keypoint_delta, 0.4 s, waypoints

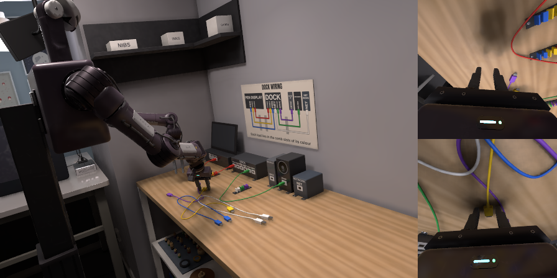R -107 538 1323, 9 93 35, -97 0 25, 37. L -235 481 1468, 0 99 -14, 100 0 0, 28. Base. Camera 554, -3 22 98, 99 15 0

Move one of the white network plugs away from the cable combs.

R500501500464499508535500490 L500500500 B500500500
